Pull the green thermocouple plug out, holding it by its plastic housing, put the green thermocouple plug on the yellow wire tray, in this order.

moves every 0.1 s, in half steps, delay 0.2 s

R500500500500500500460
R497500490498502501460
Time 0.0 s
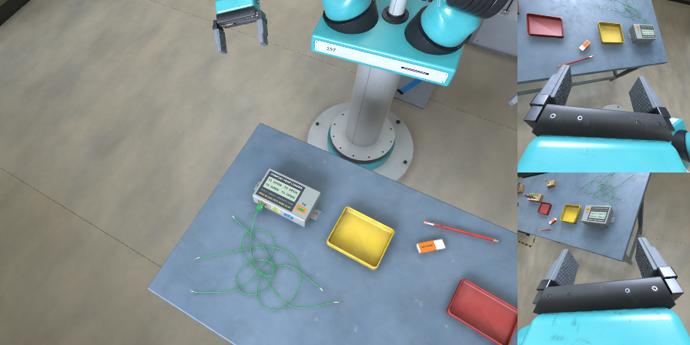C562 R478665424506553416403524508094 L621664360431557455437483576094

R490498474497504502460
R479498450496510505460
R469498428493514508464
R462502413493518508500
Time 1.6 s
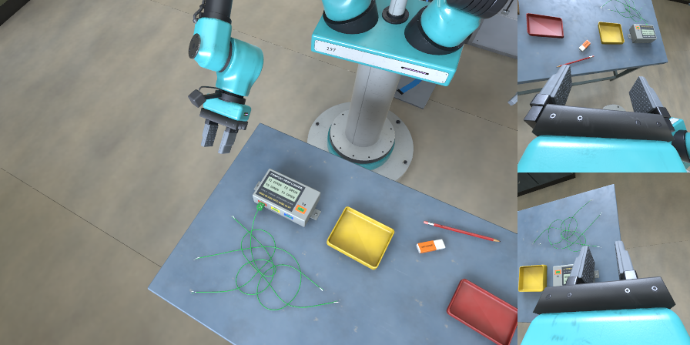C562 R461682365465560428413507549036 L621664360431557455437483576094

R542570437525502488500
R548570443523498484500
R553568447522496483500
R546554460517494486500
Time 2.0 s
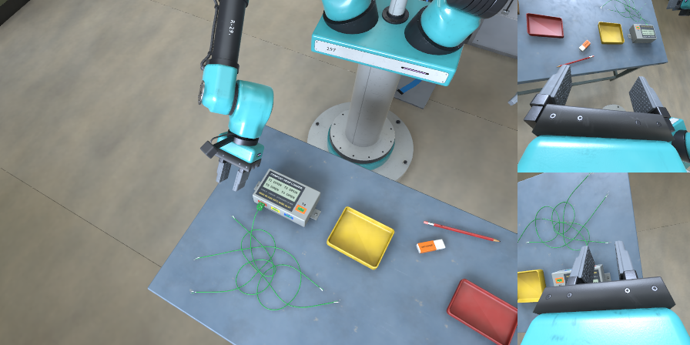C562 R469699348468577444415503553036 L621664360431557455437483576094

R539538471512494489500
R521520484508496493500
hold
hold
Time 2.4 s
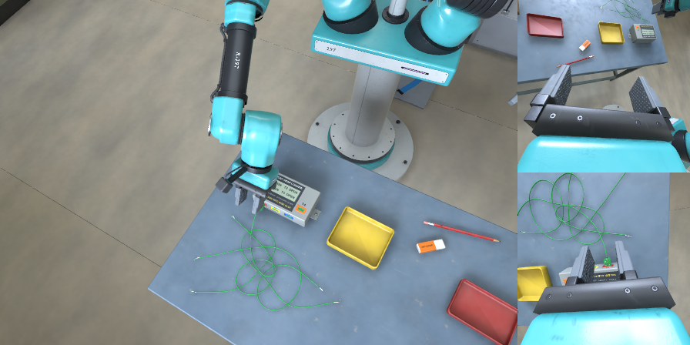C562 R478710340478586453414506550036 L621664360431557455437483576094

hold
R500502500
R501508502503500498500
R502518503511500496500
R503528505521500493500
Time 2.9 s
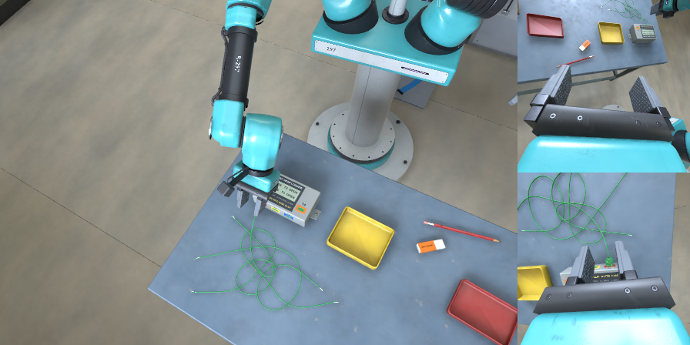C562 R478710340479586454414506550036 L621664360431557455437483576094

R506536506529500490500
R507540508529500490500
R507542508523500492500
R504540507513500495500
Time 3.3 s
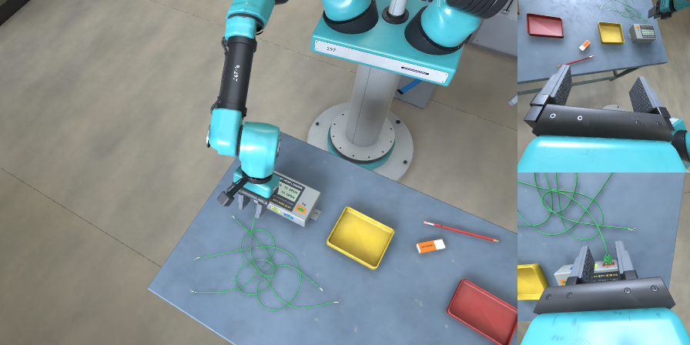C562 R479715341482591464414503551036 L621664360431557455437483576094

R504538507
R503526505
R502518503
R501508502
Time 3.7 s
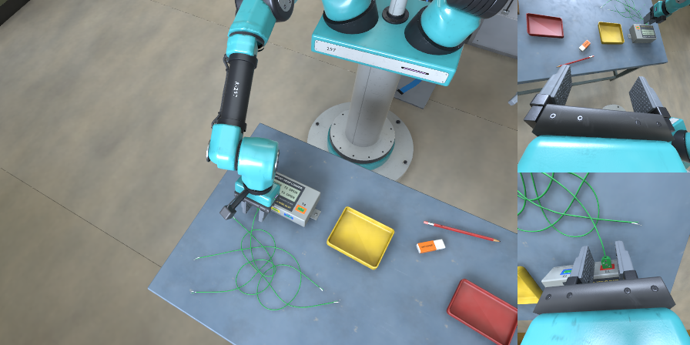C562 R480724342487596477414501551036 L621664360431557455437483576094

hold
hold
R500500500500500500464
hold
hold
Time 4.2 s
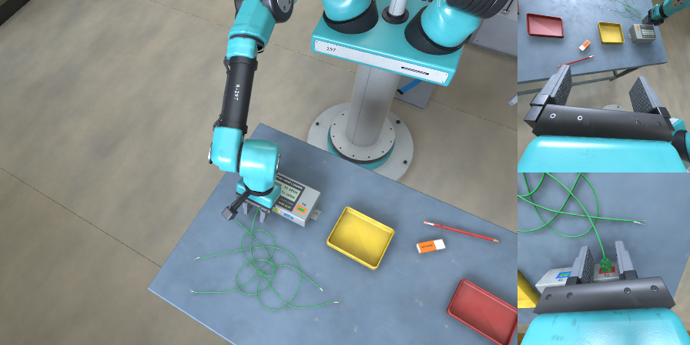C562 R480727343487596477414501551036 L621664360431557455437483576094

hold
hold
hold
hold
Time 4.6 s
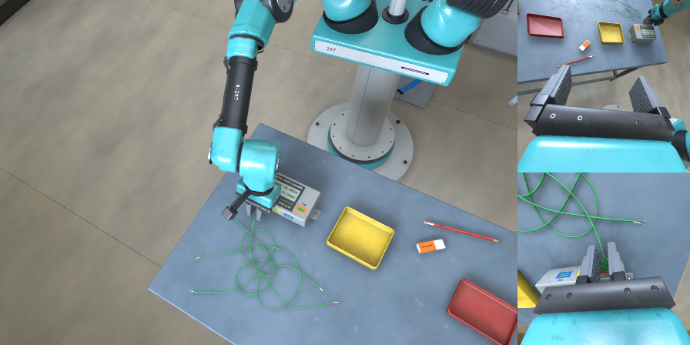C562 R480727343487596477414501551016 L621664360431557455437483576094

hold
R498500497
R495500491
R490500483500500500500
R485498474
R486486467
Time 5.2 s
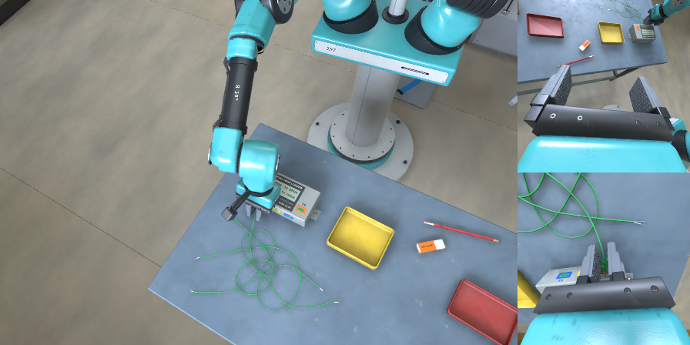C562 R480727343487597477414500551015 L621664360431557455437483576094

R491472464
R509448472497498502500
R533430481495496503500
R561430486489494504500
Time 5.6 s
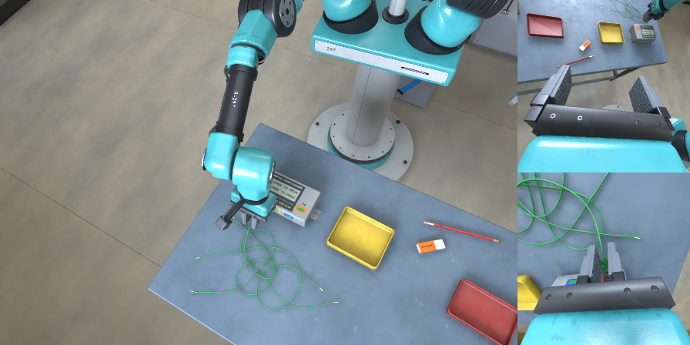C562 R477724336487597477414501551015 L621664360431557455437483576094

R579454485487494505500
R590470484486494503500
R596482482486492503500
R599490483484492504500
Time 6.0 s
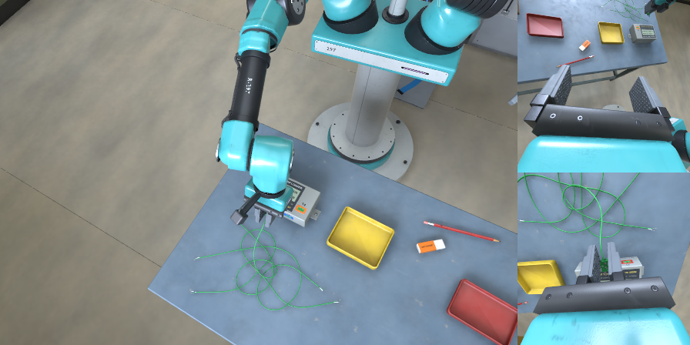C562 R489711333485594470412501547015 L621664360431557455437483576094

R600498485484492504500
R597500484485492506500
R599504483485492506500
R597510484486492503500
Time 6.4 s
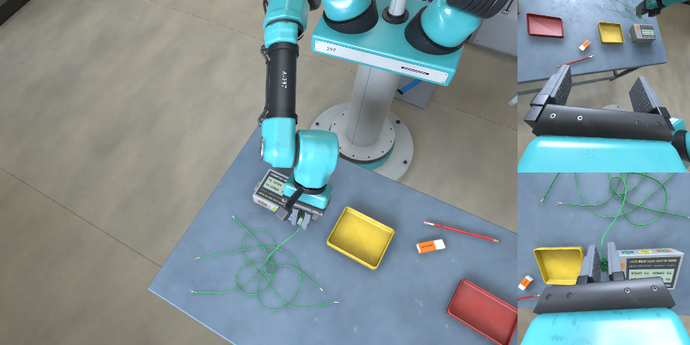C562 R510708329484590459409504542015 L621664360431557455437483576094

R590516484486492503500
R581524484489492504500
R570532486490494503500
R547532490
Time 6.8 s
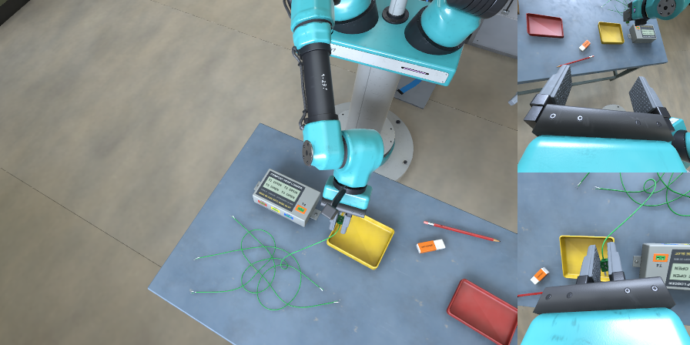C562 R528710326484585450407504537015 L621664360431557455437483576094

R524524493498500501500
R512514498
hold
hold
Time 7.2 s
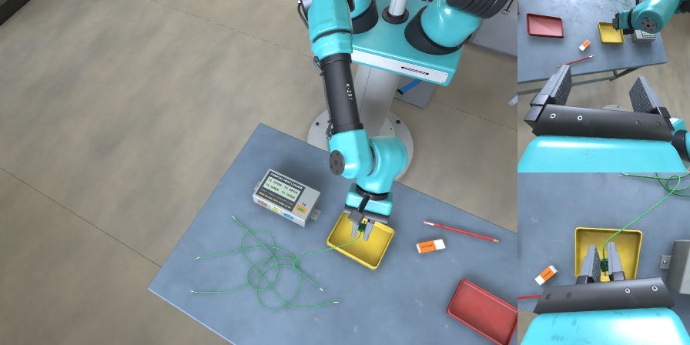C562 R542716323484582444406505534015 L621664360431557455437483576094

hold
R499506498
R499516498
R498530497498500501500
R498538497
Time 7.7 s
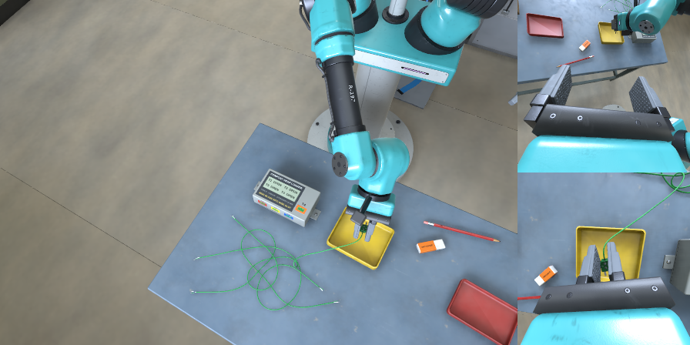C562 R542717323484581444406504534015 L621664360431557455437483576094

R500538496
R501526497
R501518497
R500512500
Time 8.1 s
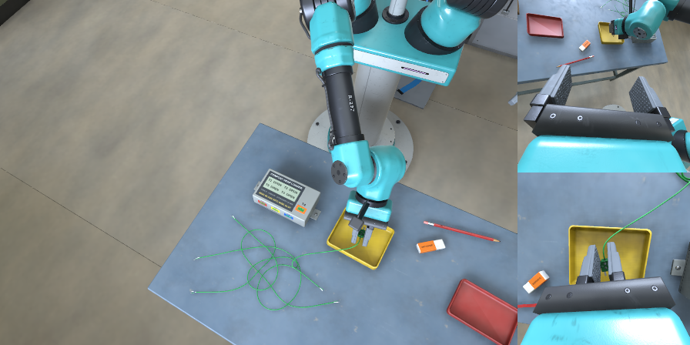C562 R542725322484581444406504534015 L621664360431557455437483576094

R500506500
hold
hold
hold
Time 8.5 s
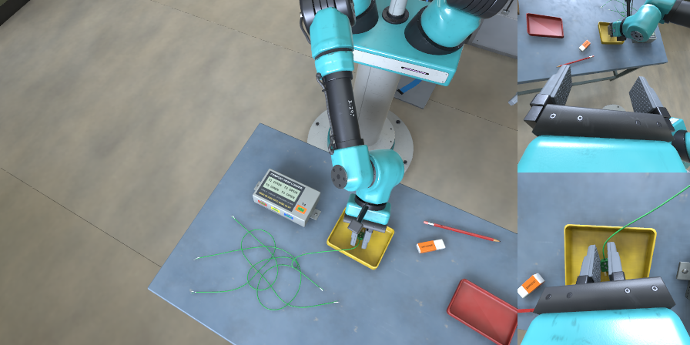C562 R542727322484581444406504534015 L621664360431557455437483576094

R500500500500500500513
hold
hold
hold
hold
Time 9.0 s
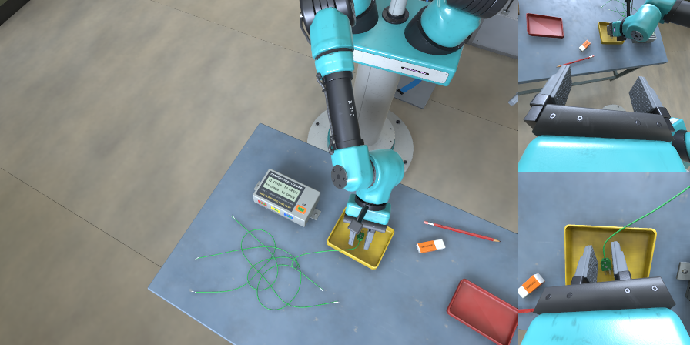C562 R542727322484581444406504534028 L621664360431557455437483576094

hold
R501496502
R502488508
R505476518
R508464526
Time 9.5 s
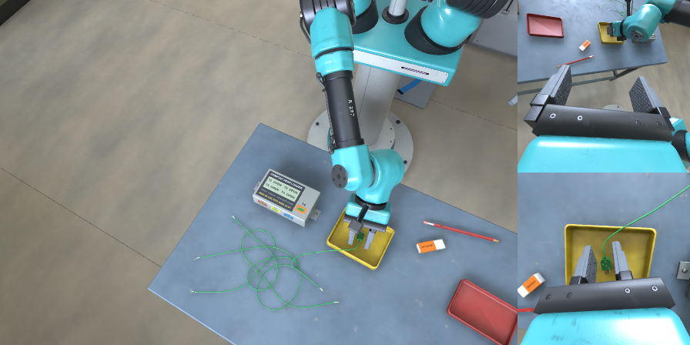C562 R542727322484581444406504534028 L621664360431557455437483576094

R509448532
R509436536
R510426538
R512422537
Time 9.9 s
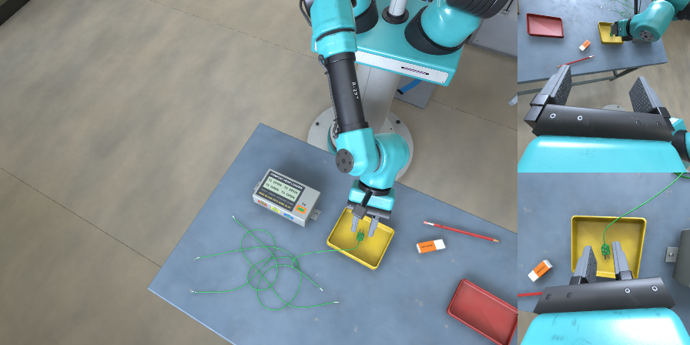C562 R544718328484581444406504534028 L621664360431557455437483576094

R510430534
R507448524
R502472512
hold
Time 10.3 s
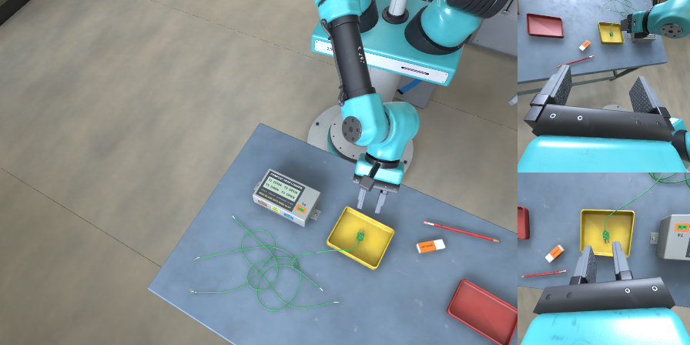C562 R546703335484581443406504534028 L621664360431557455437483576094

R500498500
hold
hold
hold
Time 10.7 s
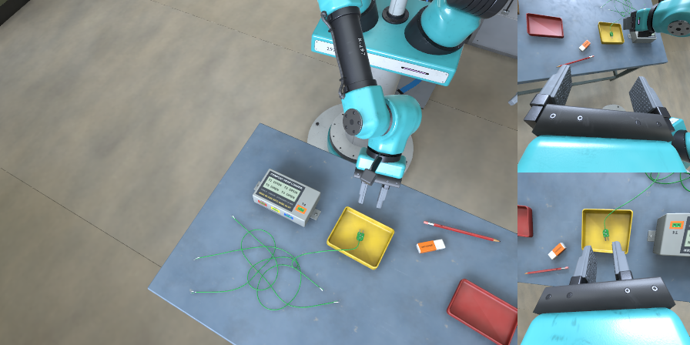C562 R546700337484581444406504534028 L621664360431557455437483576094

hold
hold
hold
hold
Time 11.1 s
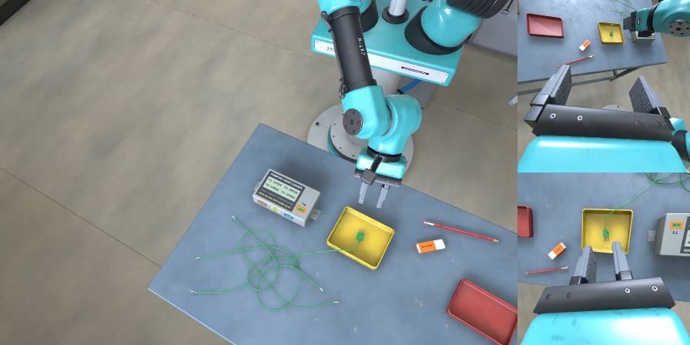C562 R546700336484581444406504534028 L621664360431557455437483576094

hold
hold
hold
hold
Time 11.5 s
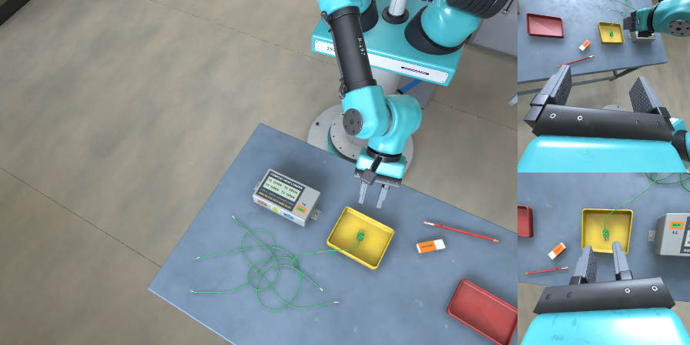C562 R546700336484581444406504534028 L621664360431557455437483576094

done
